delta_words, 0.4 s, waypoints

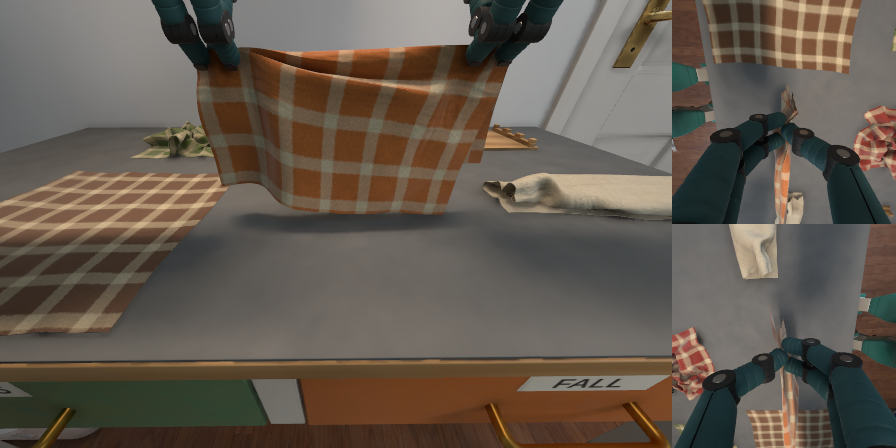R 120 -8 233, 0 100 0, 0 0 -100, 0, tips 0 -5 141, 12 6 144, -12 6 144. L -93 -9 230, 0 100 1, 0 -1 100, 0, tips 0 6 145, 12 -6 147, -12 -5 147. Base. Head 0 35. Camera 330, 0 57 82, 100 0 0

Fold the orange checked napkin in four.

R right 0t500515491i500487493m500486494 L right 0t500475485i500521489m500521488 B500500500
